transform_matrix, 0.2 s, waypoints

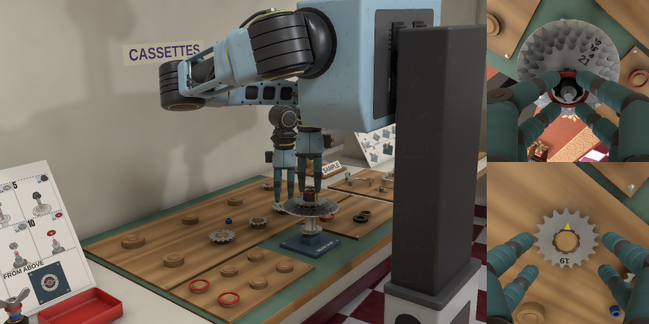R 412 -188 60, 0 0 -100, -58 81 0, 63, tips 19 -39 131, 19 40 131, -19 39 131, -19 -39 131. L 234 -58 153, 0 0 -100, 58 -82 0, 14, tips 19 15 130, 19 -15 131, -19 -15 131, -19 15 131. Base. Camera -427 887 530, 66 -71 -27, -74 -67 -4
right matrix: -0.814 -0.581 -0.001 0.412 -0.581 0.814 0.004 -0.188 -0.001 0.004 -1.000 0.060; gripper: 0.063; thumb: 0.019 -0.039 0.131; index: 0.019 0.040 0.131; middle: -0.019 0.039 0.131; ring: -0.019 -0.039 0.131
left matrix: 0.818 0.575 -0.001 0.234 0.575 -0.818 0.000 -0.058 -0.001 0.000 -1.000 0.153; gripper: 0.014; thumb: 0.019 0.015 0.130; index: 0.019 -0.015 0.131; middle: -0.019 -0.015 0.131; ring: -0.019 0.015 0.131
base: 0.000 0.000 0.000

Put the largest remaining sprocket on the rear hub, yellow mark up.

right matrix: -0.814 -0.581 -0.001 0.412 -0.581 0.814 0.003 -0.188 -0.001 0.003 -1.000 0.052; thumb: 0.019 -0.040 0.131; middle: -0.019 0.040 0.131; ring: -0.019 -0.040 0.131
left matrix: 0.818 0.576 -0.001 0.233 0.576 -0.818 0.000 -0.058 -0.001 0.000 -1.000 0.152; gripper: 0.000; thumb: 0.018 0.007 0.127; index: 0.019 -0.002 0.125; middle: -0.019 -0.001 0.125; ring: -0.019 0.002 0.125
